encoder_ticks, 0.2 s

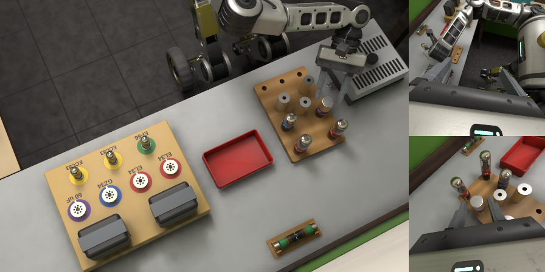R joints 92 -2 -102 77 -129 100 115, 549 -12 899, 61 -44 -65, -59 -81 0, 46. L joints 61 61 -3 131 -49 89 -6, 258 157 1147, 13 -80 -59, -99 -10 -8, 110. Torso joints 332. Base. Camera 857 -545 1989, -29 17 -94, 41 91 4
3096,2026,884,2929,575,3188,3362,46,2746,2741,2016,3542,1490,3060,1974,110,332,0,0,2048

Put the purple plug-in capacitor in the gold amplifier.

3070,2019,867,2881,562,3167,3367,46,2745,2741,2016,3543,1490,3060,1974,110,332,0,0,2048
